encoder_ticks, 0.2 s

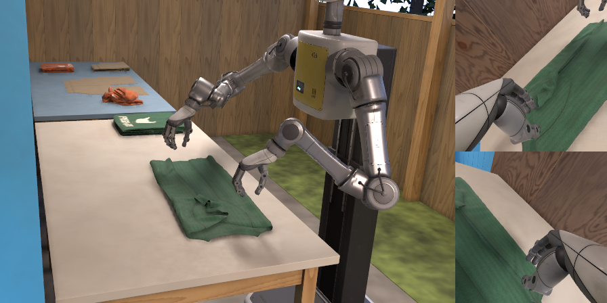R joints 22 56 -46 131 26 -71 52, 532 -230 114, 0 0 -100, 96 28 0, 31, tips 15 28 134, 25 74 136, 6 76 136, -11 76 131. L joints -6 27 -19 144 16 -90 19, 426 241 107, 0 -1 -100, -96 29 -1, 30, tips 15 -28 133, 25 -74 135, 7 -75 135, -11 -76 132. Torso joints 788. Base. Camera 1047 1655 749, -34 -89 -32, -94 34 5
2299,2690,1528,3540,2340,1240,2637,31,15,28,134,25,74,136,6,76,136,-11,76,131,1985,2353,1835,3688,2228,1019,2259,30,15,-28,133,25,-74,135,7,-75,135,-11,-76,132,788,0,0,2048

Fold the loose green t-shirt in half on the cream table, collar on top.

2345,2648,1502,3527,2346,1214,2628,33,15,25,134,25,75,136,6,75,136,-11,76,131,1979,2324,1878,3689,2260,1005,2191,33,15,-26,134,25,-75,135,7,-75,135,-11,-76,132,787,0,0,2048
